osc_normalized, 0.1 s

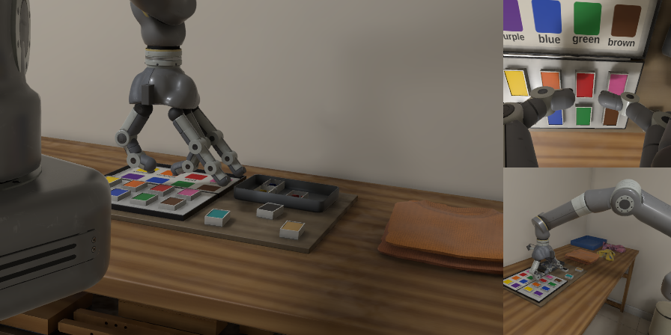R 676 352 54, 1 -3 -100, 30 -95 3, 28, tips 0 -27 158, 30 122 160, 0 24 160, -30 118 163. Camera -237 -502 374, 78 58 -24, 60 -80 6

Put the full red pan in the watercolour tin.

[-0.038, -0.021, 0.092, 0.000, 0.000, 0.000, 0.32, 0.000, -0.037, 0.025, 0.000, 0.000, 0.000, 0.000, 0.050, 0.044, 0.000, 0.007, -0.005]
